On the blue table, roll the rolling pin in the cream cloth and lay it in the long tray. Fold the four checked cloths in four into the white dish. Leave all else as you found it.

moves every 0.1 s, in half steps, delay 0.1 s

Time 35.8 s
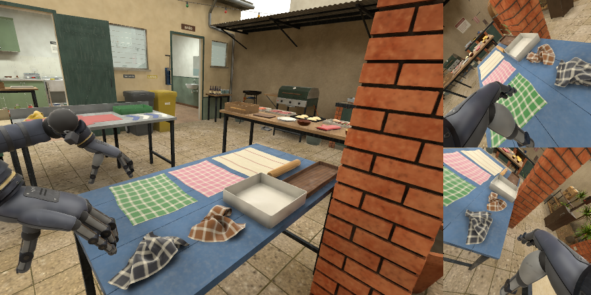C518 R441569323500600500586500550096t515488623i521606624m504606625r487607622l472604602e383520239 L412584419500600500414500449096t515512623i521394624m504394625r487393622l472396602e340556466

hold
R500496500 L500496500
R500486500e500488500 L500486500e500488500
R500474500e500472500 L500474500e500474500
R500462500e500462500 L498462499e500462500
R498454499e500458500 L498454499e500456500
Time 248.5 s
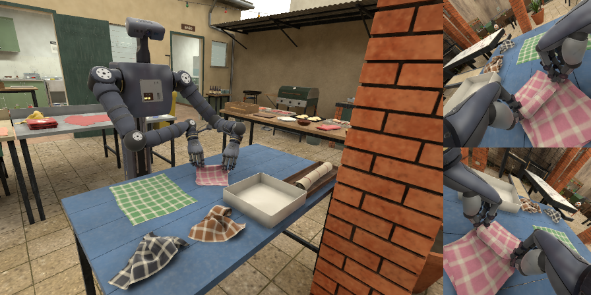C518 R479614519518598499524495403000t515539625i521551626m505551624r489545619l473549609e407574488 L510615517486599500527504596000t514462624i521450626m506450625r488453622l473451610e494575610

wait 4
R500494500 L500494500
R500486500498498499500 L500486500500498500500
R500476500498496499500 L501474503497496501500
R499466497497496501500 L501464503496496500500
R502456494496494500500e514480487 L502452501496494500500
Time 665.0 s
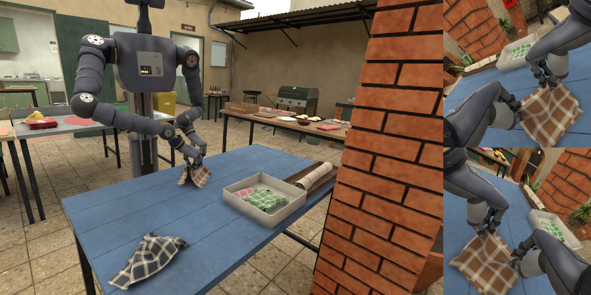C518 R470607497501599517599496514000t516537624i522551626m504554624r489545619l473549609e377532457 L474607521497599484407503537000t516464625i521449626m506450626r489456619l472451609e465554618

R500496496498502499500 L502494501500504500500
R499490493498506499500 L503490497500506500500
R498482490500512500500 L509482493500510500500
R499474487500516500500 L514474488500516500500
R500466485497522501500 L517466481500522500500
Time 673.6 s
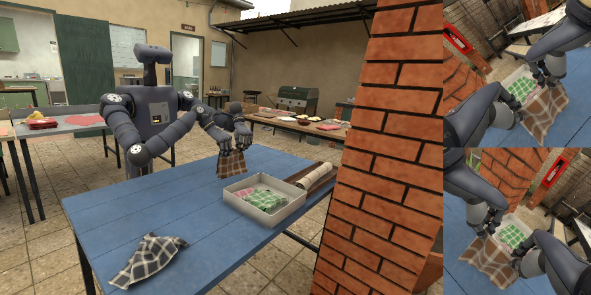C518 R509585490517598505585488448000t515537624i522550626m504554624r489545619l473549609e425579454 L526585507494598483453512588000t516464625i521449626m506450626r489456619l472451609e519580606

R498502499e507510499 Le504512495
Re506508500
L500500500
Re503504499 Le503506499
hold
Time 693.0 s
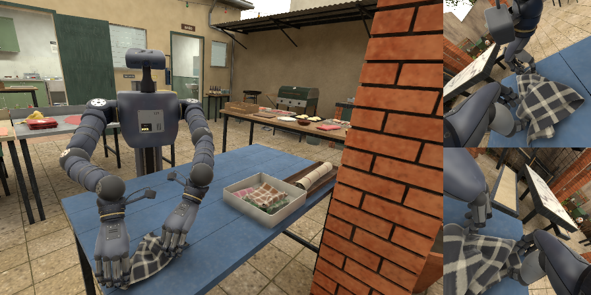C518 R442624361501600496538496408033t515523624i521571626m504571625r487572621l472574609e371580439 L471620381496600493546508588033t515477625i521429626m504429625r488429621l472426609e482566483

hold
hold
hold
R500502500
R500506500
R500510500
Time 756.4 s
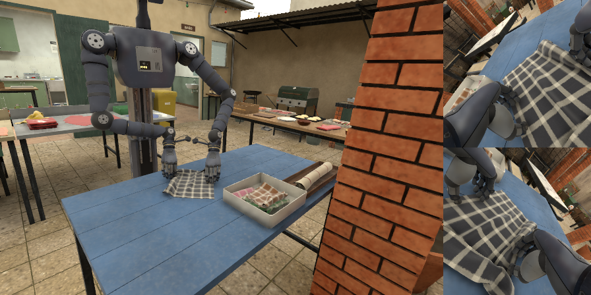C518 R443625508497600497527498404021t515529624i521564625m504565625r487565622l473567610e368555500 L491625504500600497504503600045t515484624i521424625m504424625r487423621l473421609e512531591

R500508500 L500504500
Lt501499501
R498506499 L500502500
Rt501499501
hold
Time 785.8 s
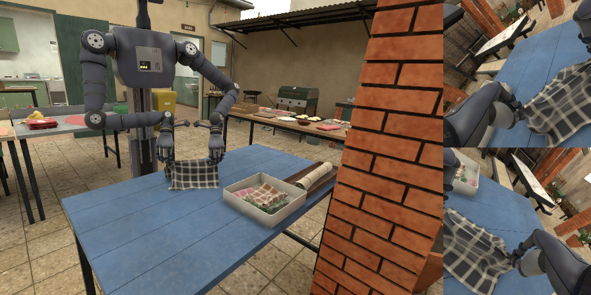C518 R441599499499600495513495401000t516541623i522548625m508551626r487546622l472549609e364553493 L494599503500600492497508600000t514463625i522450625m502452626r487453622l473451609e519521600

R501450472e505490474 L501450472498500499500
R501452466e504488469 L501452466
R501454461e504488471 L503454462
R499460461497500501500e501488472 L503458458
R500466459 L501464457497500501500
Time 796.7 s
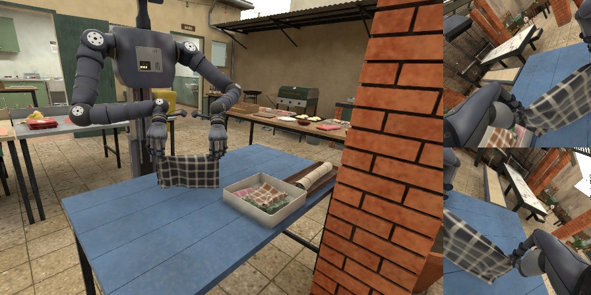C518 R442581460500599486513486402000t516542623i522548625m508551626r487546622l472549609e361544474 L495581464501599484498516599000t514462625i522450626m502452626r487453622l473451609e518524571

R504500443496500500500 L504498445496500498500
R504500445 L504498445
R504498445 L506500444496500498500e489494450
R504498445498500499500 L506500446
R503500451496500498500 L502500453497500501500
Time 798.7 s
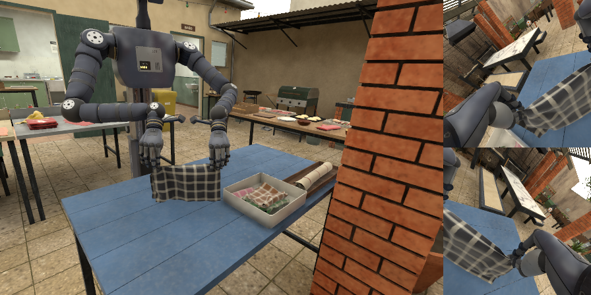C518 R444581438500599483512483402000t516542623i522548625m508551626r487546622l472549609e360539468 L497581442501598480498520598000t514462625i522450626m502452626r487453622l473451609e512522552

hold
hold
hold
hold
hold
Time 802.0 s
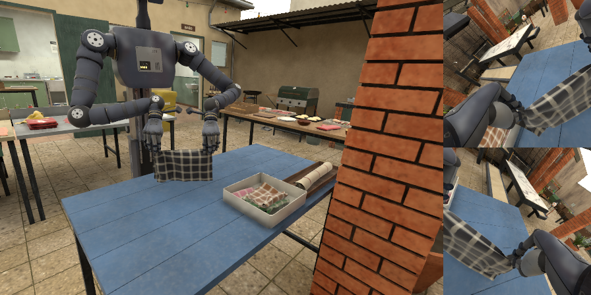C518 R434580483499600491513491401000t516542623i522548625m508551626r487546622l472549609e357549483 L487580486500599489497511599000t514462625i522450626m502452626r487453622l473451609e519523588

R492502560504500502500e501522548 L492502560
R492502560504500500500e493530573 L492502560502500501500
R491502561e491530583 L492502560504500502500
R493504562502500501500e492524579 L494502560504500500500
R494504560504500502500e495518574 L496504561504500500500
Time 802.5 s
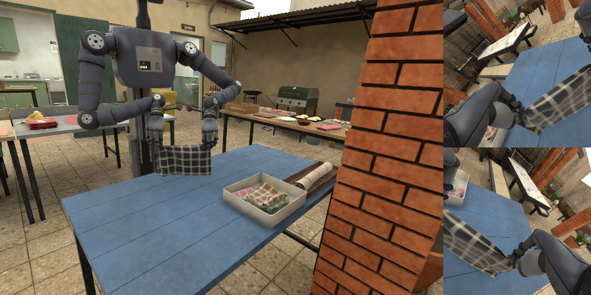C518 R432581498499600494513494401000t516542623i522549625m508551626r487546622l472549609e356556501 L485581501500600491497509600000t514462625i522450626m502452626r487453622l473451609e520518602

R497504559e495512568 L496504561
R497504559503500499500e497508564 L496504561504500502500
R498506562503500499500e497506559 L498504562
R498506560e497504564 L498506560504500500500
R498504551502500501500e492500564 L499504549
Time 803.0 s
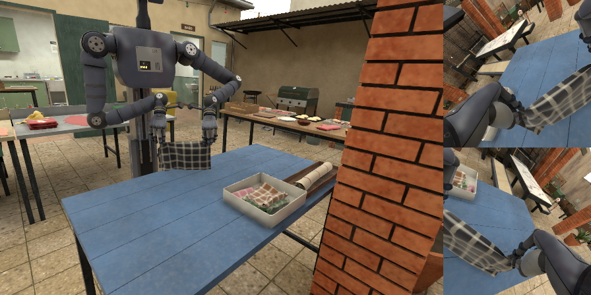C518 R431582515499600496513496401000t516542623i522549625m508551626r487546622l472549609e355558519 L484582519500600494497506600000t514462625i522450626m502452626r487453622l473451609e521509614

R498504540e491498557 L499504539
R500502526503500499500e492498544 L500502526
R499502513e494498530 L500502515502502501500
R500500504
L500500500
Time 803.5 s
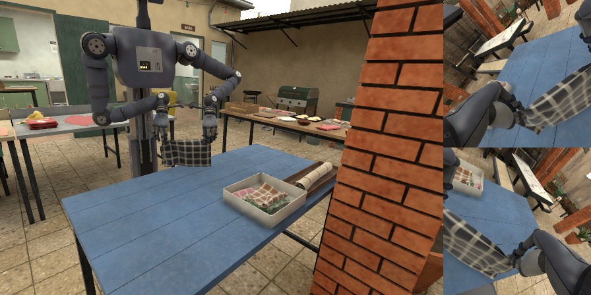C518 R431583523499600498513498401000t516542623i522549625m508551626r487546622l472549609e353558530 L484583527500600496498504600000t514462625i522450626m502452626r487453622l473451609e521505619

hold
hold
hold
R499502497e497498507 L499502497
R499506493e493498512 L500506494
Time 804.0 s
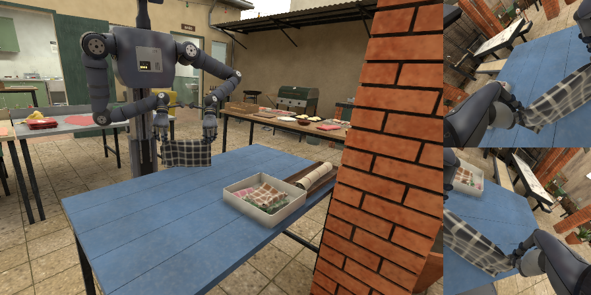C518 R431583523499600498513498401000t516542623i522549625m508551626r487546622l472549609e353557530 L484583527500600496498504600000t514462625i522450626m502452626r487453622l473451609e521505618

R499512487e491498511 L502510486
R500516478e491498505 L500514478
R502520470499502502500 L502520470498498499500
R502524464 L502524464
R503524462 L504524460
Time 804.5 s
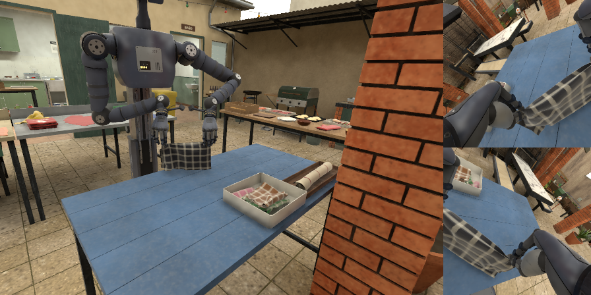C518 R432588517498600498512498401000t516542623i522549625m508551626r487546622l472549609e351557530 L484588520500600495497505600000t514462625i522450626m502452626r487453622l473451609e520512614

R502522460498500499500 L504524460e500526465
R502522460 L501522461
R502522460 L502522460498500499500
R502520460 L504522460
R502520460498500499500e497500471 L504520460
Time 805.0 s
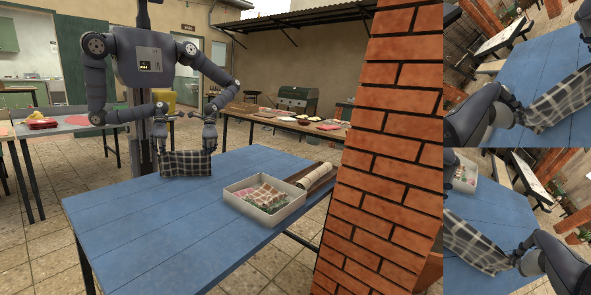C518 R432594505499600497512497401000t516542623i522549625m508551626r487546622l472549609e350558524 L485594509500600494497506600000t514462625i522450626m502452626r487453622l473451609e518520604

R502520460e499500461 L502520460
R504520460e500500463 L502520460498500499500
R502522460498500499500 L503520458
R502522460 L504520460
R501522461 L503520462497500501500
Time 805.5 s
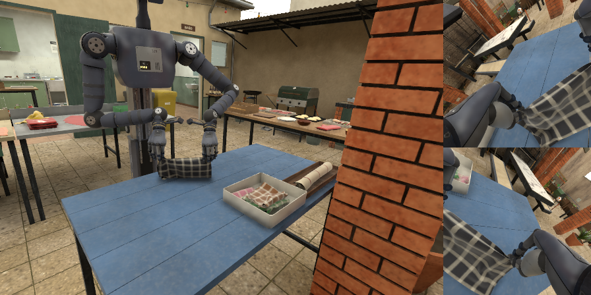C518 R433600494499600496512496401000t516542623i522549625m508551626r487546622l472549609e349557516 L486600498501600494497506600000t514462625i522450626m502452626r487453622l473451609e516526595

R504522460 L503522462
R504524460 L503526462
R503524462 L503526462
R502526464498500499500 L503526462
R502528464 L502526464
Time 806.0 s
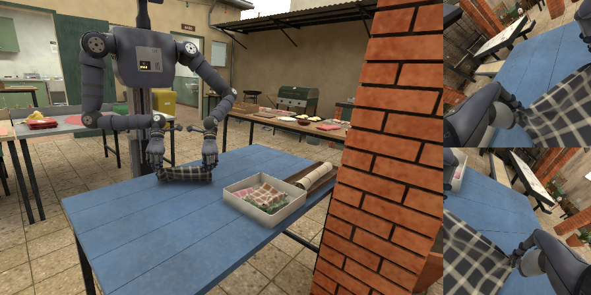C518 R434606484499600496512496401000t516542623i522549625m508551626r487546622l472549609e350557511 L487606488500600493497507600000t514462625i522450626m502452626r487453622l473451609e513531585

R501528466 L501528466
R501530466 L504528465
R503530467e508498477 L503530467
R503530467 L502532468
R502532468 L502532468
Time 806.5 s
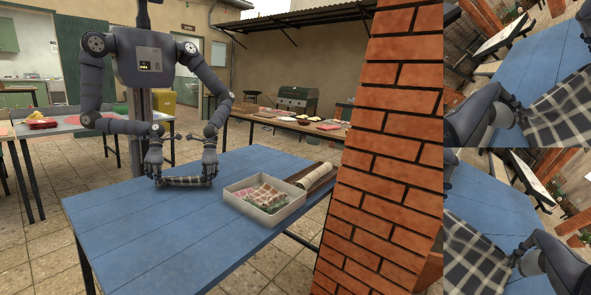C518 R434614475499600495512495401000t516542623i522549625m508551626r487546622l472549609e351557506 L487614478500600493497507600000t514462625i522450626m502452626r487453622l473451609e508535575

R502532470 L502530468
R501528477 L502528475
R501520481 L501522481
R501514487 L501514487
R500508494 L500508494
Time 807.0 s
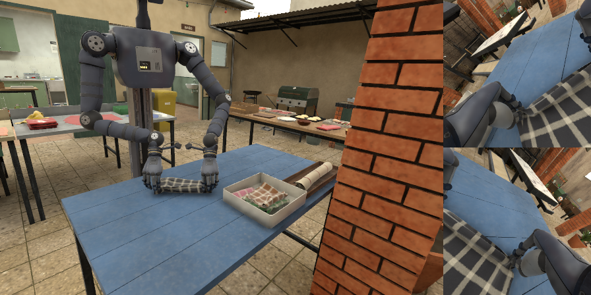C518 R435622468499600495512495401000t516542623i522549625m508551626r487546622l472549609e353556504 L488622471500600493497507600000t514462625i522450626m502452626r487453622l473451609e504537567

R501504498
hold
L500500500
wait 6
R499504497t505535480r500501500 L501502498t506458477i496524488
R500506496t503525487i498487493m497492495r500506501l499505501 L500504496t505469485i497515493m502505496r499494501l498494501
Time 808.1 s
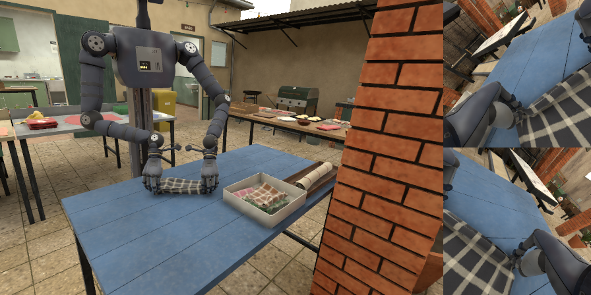C518 R435623467500600495512495401000t516542623i522548625m508551626r487546622l472549609e354556504 L488623471500600493497507600000t514462625i522450626m502452626r487453622l473451609e503538567

R500506496t501501498i500507500m497509499r499516501l498514502 L500506496t502495497i499494500m500486501r500486501l498482502
R500506496t500479502i501522501m498519500r499522500l500525500 L502506496t501516500i500477501m500479501r499478500l500475501
Rt501472503i502525500m500523500r500521499l501520499 Lt501521500i499477500m501475500r500477500l501482499
R501500498t500478502i500519500m500515500r501512499 Lt500521501i499482499m501485499r501486499l501492499
Rt500492500i500507500r501507500l501506499 Lt500508500i499492499r501493499l501494499
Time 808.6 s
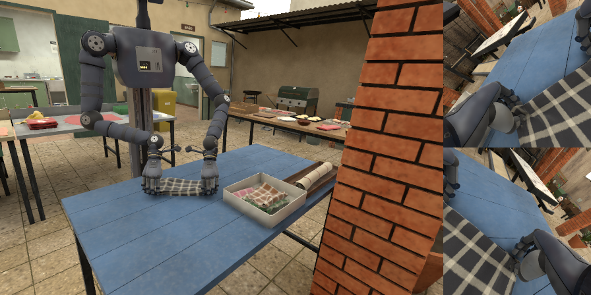C518 R435624466499600495512495401039t515520625i521574626m504574625r487573622l472574610e354556503 L488624470500600493497507600039t515480625i521428626m504426626r487426622l472427610e503538566

Ri500501500r501503500
Li500499500r500499500
hold
hold
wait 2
R500496494 L499496493
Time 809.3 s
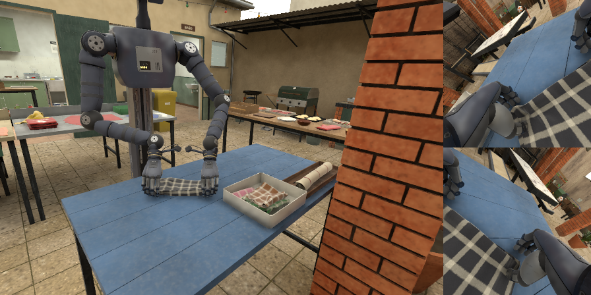C518 R435624466499600495512495401041t515518625i521575626m504575625r488576622l472578609e354556503 L488624470500600493497507600042t515482625i521425625m504425626r487424621l473422609e503538566

R501490487 L499490487
R502480479 L500480478
R502466475 L502468475e514482482
R501446477 L501446477e522476490
R501434483500498500500 L500434485e526476500
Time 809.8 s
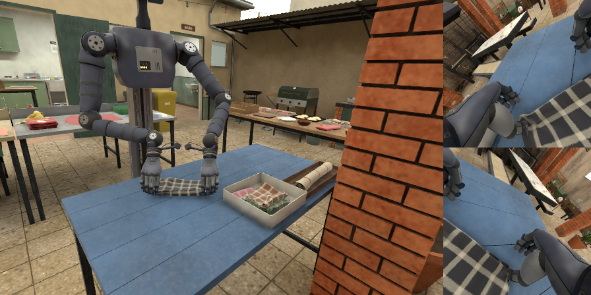C518 R435616461500600495512495401041t515518625i521575626m504575625r488576622l472578609e353555500 L488616464500600493497507600042t515482625i521425625m504425626r487424621l473422609e505534562

R504450491500488500500 L499448497500492500500e515490511
R507472494501478498500 L498472510499484502500
R509486495501474498500 L495486522501482503500
R510490496501474498500 L493490527501480503500
R512492498502472496500e480486470 L490492535499480502500
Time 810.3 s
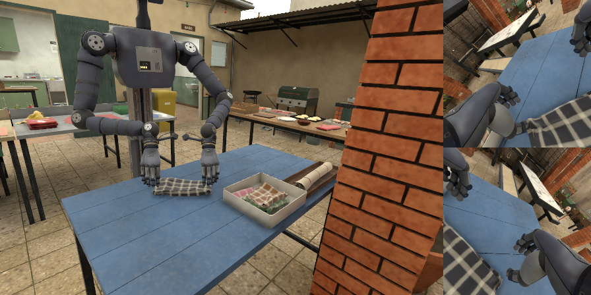C518 R437607459501600496530495405041t515518625i521575626m504575625r488576622l472578609e349553494 L487607468500600493483507598042t515482625i521425625m504425626r487424621l473422609e506535568

R511492500502472496500 L488494543499480502500
R513492501502472496500 L487494547501480503500
R512494503502472496500 L485494546501480503500
R512496503502474496500 L484496543501480503500
R513496501502474496500 L482496538501480503500
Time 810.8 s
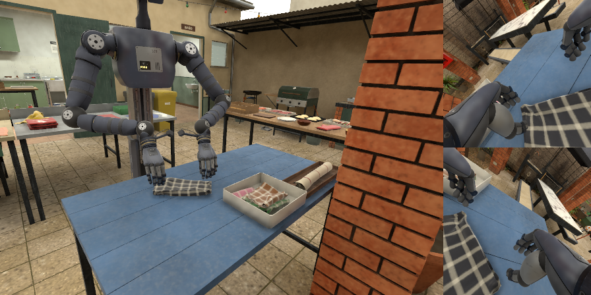C518 R441606459506600498556495418041t515518625i521575626m504575625r488576622l472578609e344550487 L483606481498600493463506593042t515482625i521425625m504425626r487424621l473422609e503540580

R513496499501472498500 L480496531501480503500
R513496499501472498500 L480496526499480502500e483512519
R515496500503472497500 L480496522499480502500
R515496500503472497500 L478498521499478502500
R515496500503474499500 L479498519499478502500
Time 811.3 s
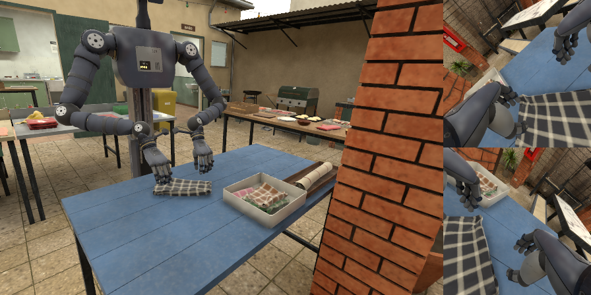C518 R445605459508600501575495434041t515518625i521575626m504575625r488576622l472578609e343545479 L478605487498600492446506584042t515482625i521425625m504425626r487424621l473422609e497544586

R515496500501474498500 L481498520499480502500
R516496503501472498500 L483498519499480502500
R516498503503472499500 L481498518499480502500
R518498503503472499500 L481498518499480502500
R516498504503472499500 L482498516497480501500
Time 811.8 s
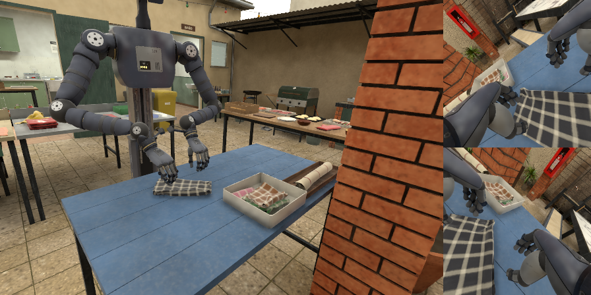C518 R450604460508600505591495458041t515518625i521575626m504575625r488576622l472578609e346540471 L473604493498599490429506571042t515482625i521425625m504425626r487424621l473422609e490548589

R515498506503472499500 L485498515497478501500
R515498506503472499500e518470462 L484498517499478502500
R514498508503472499500 L485498515499480502500
R516498509504474500500 L486500513499480502500e478510500
R515498511504474502500 L486500513499480502500
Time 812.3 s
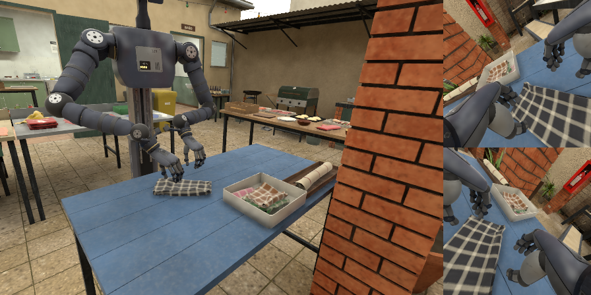C518 R454604462506599510598495483041t515518625i521575626m504575625r488576622l472578609e351532461 L469604497498599488416505555042t515482625i521425625m504425626r487424621l473422609e483552591

R515498511502472501500 L485498511497480501500
R516498513502472501500 L483498510497480501500
R516498513504472502500 L483500510499478502500
R516500513504472502500 L485500509499478502500
R516500513502472501500 L486500507497480501500
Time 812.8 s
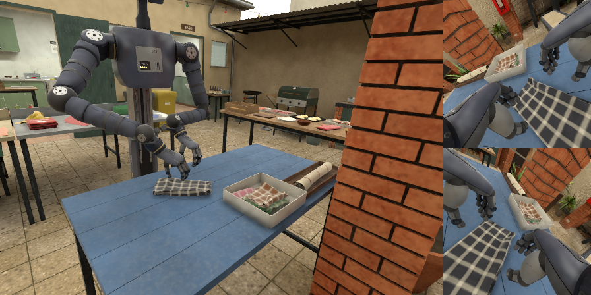C518 R458603465503599513600496507041t515518625i521575626m504575625r488576622l472578609e360526455 L465603500499599486408505538042t515482625i521425625m504425626r487424621l473422609e474555591

R516498513502472501500 L484500506497480501500
R517498516504474502500 L484500506499480502500
R514500513502478501500 L487500505499482502500
R511500511503482499500 L490500502499486502500
R508498508503488499500 L494500500500492500500
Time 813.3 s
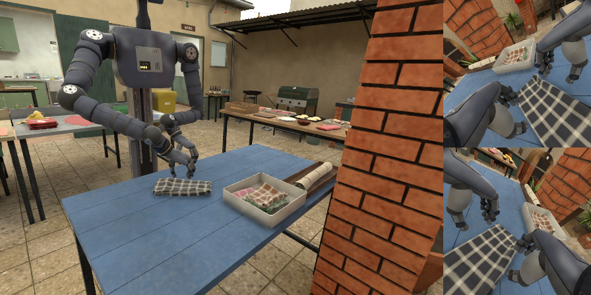C518 R462603469499599516595496530041t515518625i521575626m504575625r488576622l472578609e368526456 L461603501500599484402504521042t515482625i521425625m504425626r487424621l473422609e466557589

R505500504500492500500 L497500501500496500500
L497500501500498500500e503500497
hold
hold
R499502502t500497500i500503500m500504500r500504500l500503500 L501502498t500504500i500496500m500496500r500496500l500496500
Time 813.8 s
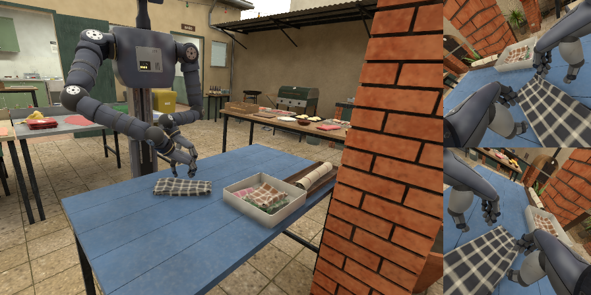C518 R463603469499599515594496533041t515518625i521575626m504575625r488576622l472578609e369526456 L461603501501599484402504520042t515482625i521425625m504425626r487424621l473422609e466557589

R499508502t500493500i500507500m500508500r500507500l500507500 L500506496t500507500i500493500m500493500r500493500l500493500
R498516504 L499514491
R496520505 L498520488498500499500
R496528505502500501500 L499528487
R497536503r500501500e510512513 L497536486
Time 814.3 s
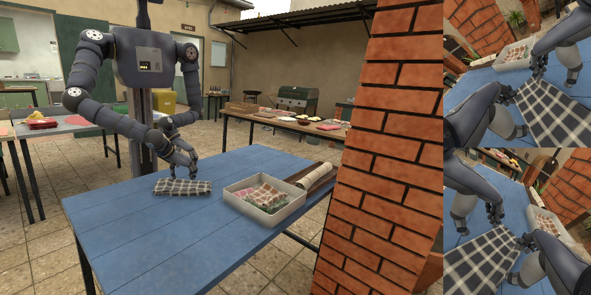C518 R462609471498599516595496532055t515512625i521582626m504583625r488582622l472585609e370529458 L460609498501599484402504520056t515488625i521418625m504418626r487417621l473415609e465557587

R498540506 L499538487
R498540504501500498500 L499538491498500499500
R498540504 L500540494
R498538504 L499540497
R499532502 L500532500
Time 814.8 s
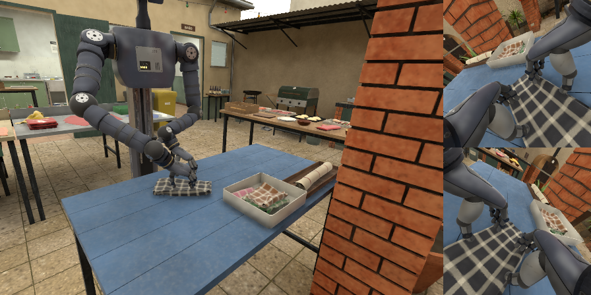C518 R462619471499599517595495532056t515511625i521582626m504583625r488583622l472585609e373534464 L460619496502599483402505520056t515488625i521418625m504418626r487417621l473415609e462557584

R499526502 L500526500e502500490
R500518500 L500518500
R500510500 L500510500
R502504501 L500504500
R500502500
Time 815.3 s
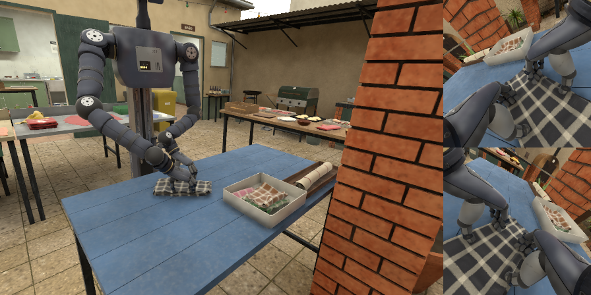C518 R462623472499599517595495532056t515511625i521582626m504583625r488583622l472585609e375536467 L460623496502599483402505520056t515488625i521418625m504418626r487417621l473415609e463557583

hold
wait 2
R500504500 L500504500
R500508500 L500508500
R500510500 L500508500
R500508500 L500506500
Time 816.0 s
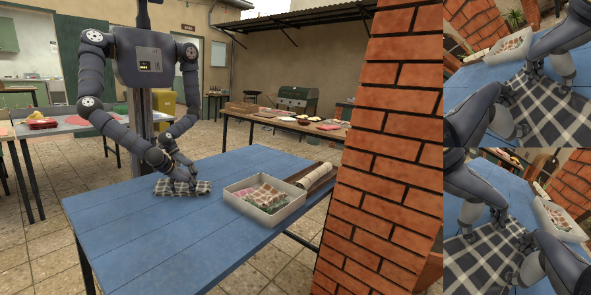C518 R462624472499599517595496532056t515511625i521582626m504583625r488583622l472585609e375537467 L460624496501599483402505520056t515489625i521418625m504418626r487417621l473415609e462557582

hold
R500504500
hold
R500506500r499501500
Rm499500500
L500506500
Rt499500500
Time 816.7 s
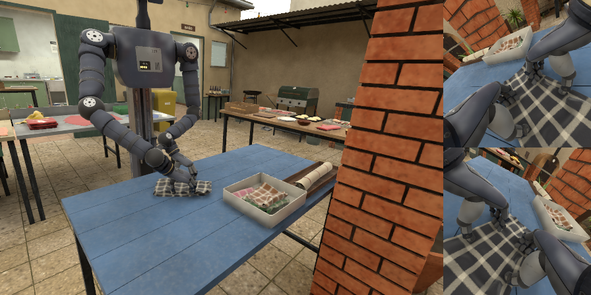C518 R462625472499599516595496532056t515511624i521582626m504583625r487583621l472584609e376537468 L460625496501599483402504520056t515488624i521418625m504418626r487417621l473415609e462557582

Rr500501500
Lt501501500
hold
R500506500t499502500i500498500m500498500r500499500l500498500 Lt501498500i500502500m500502500r500502500l500501500
Rt500505500i500495500m500495500r500495500l500494500 Lt500495500i500505500m500505500r500505500l500504500
Lm500505500l500504500
Ri500495500m500495500r500495500l500494500 L502504501i500505500m500505500r500505500l500504500
Rt499505500i500494500m500495500r500495500l500494500 Lt500495500i500505500m500506500r500505500l500504500
Ri500494500m500495500r500495500l500494500 Li500505500m500506500r500505500l500504500
